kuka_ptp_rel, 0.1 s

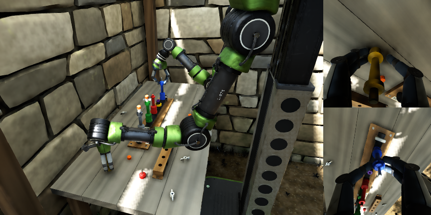R joints 11 8 124 21 -99 153, 501 -269 970, -4 -2 -100, -91 -42 5, 21, tips 0 -18 143, 12 20 145, -12 20 145. L joints 20 16 88 39 -91 109, 572 329 830, 0 0 -100, 57 -82 0, 40, tips 0 29 145, 12 -28 146, -12 -28 146. Torso joints 620. Base. Camera 133 889 1476, 27 -83 -50, -96 -28 -5

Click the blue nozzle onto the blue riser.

R: PTP_REL {A1 -0.01, A2 0.02, A3 0.13, A4 0.00, A5 -0.11, A6 0.05}
R: GRIP(25.6)
R: SET_thumb({thumb_x 0.0, thumb_y -1.8, thumb_z 0.1})
R: SET_index({index_x 0.0, index_y 1.4, index_z 0.0})
R: SET_middle({middle_x 0.0, middle_y 1.4, middle_z 0.0})
L: PTP_REL {A1 0.03, A2 -0.05, A3 0.07, A4 0.02, A5 -0.02, A6 -0.01}
L: GRIP(32.5)
L: SET_thumb({thumb_x 0.0, thumb_y -1.0, thumb_z 0.0})
L: SET_middle({middle_x 0.0, middle_y 1.0, middle_z 0.0})
